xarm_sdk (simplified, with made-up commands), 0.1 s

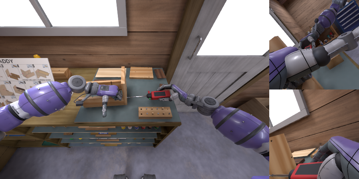R 479 -146 90, 6 88 -48, 94 11 31, 36, tips 16 20 124, 21 71 125, 4 71 125, -12 70 122. L 445 83 72, 5 -41 -91, -6 91 -41, 8, tips 123 -19 41, 20 -42 64, 5 -42 61, -10 -38 59. Base. Head 0 49. Camera 159 0 500, 66 0 -75, 0 -100 0
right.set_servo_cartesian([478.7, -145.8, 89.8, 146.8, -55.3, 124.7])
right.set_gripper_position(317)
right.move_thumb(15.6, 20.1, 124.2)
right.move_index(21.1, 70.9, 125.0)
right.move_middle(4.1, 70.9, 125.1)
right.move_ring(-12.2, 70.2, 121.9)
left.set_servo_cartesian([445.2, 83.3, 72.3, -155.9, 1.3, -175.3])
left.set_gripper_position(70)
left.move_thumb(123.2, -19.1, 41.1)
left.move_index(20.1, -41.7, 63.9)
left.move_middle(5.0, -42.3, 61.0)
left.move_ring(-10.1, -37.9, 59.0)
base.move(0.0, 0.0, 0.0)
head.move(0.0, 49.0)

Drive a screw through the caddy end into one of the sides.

right.set_servo_cartesian([479.6, -142.8, 89.8, 146.8, -55.4, 124.7])
right.set_gripper_position(188)
right.move_thumb(17.2, 57.2, 111.1)
right.move_index(20.7, 50.0, 118.0)
right.move_middle(4.9, 59.8, 120.9)
right.move_ring(-11.7, 63.4, 120.2)
left.set_servo_cartesian([443.9, 82.8, 58.6, -156.1, 0.2, -175.7])
left.set_gripper_position(62)
left.move_thumb(123.8, -19.3, 41.3)
left.move_index(20.1, -41.7, 63.8)
left.move_middle(6.3, -41.3, 68.0)
left.move_ring(-10.1, -38.0, 59.1)
head.move(-0.1, 48.8)
